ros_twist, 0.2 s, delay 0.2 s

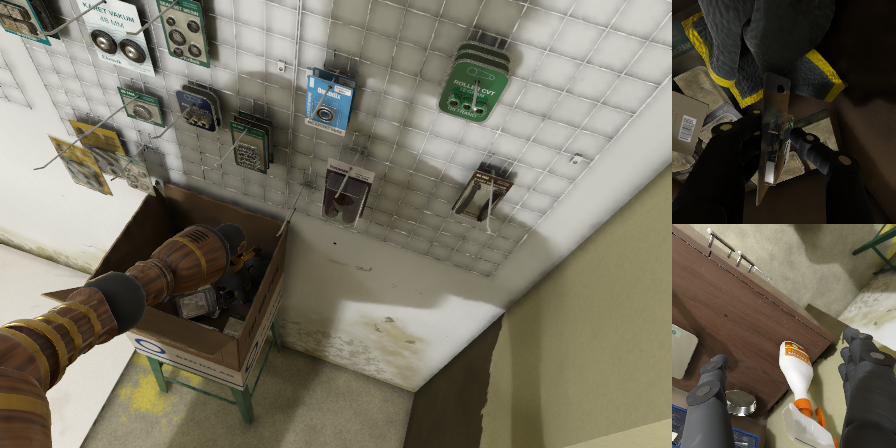R 699 -237 1115, 0 0 -100, 0 100 0, 126, tips 0 -75 145, 23 74 147, 0 74 147, -23 74 147. L 392 590 727, -4 -13 -99, 42 -90 10, 8, tips 0 15 145, 23 -11 146, 0 -11 146, -23 -10 146. Camera 322 77 1884, 29 47 -83, 93 -35 13

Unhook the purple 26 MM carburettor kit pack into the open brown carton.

right_twist: {linear: {x: 0.000, y: 0.000, z: 0.000}, angular: {x: 0.00, y: 0.00, z: 0.00}}
right_gripper: {position: 0.126}
right_thumb: {thumb_x: 0.000, thumb_y: 0.000, thumb_z: 0.000}
right_index: {index_x: 0.000, index_y: 0.000, index_z: 0.000}
right_middle: {middle_x: 0.000, middle_y: 0.000, middle_z: 0.000}
right_ring: {ring_x: 0.000, ring_y: 0.000, ring_z: 0.000}
left_twist: {linear: {x: 0.001, y: 0.000, z: -0.006}, angular: {x: 0.00, y: 0.00, z: 0.00}}
left_gripper: {position: 0.009}
left_thumb: {thumb_x: 0.000, thumb_y: 0.031, thumb_z: 0.010}
left_index: {index_x: 0.000, index_y: -0.020, index_z: 0.005}
left_middle: {middle_x: 0.000, middle_y: -0.016, middle_z: 0.005}
left_ring: {ring_x: 0.000, ring_y: -0.022, ring_z: 0.007}
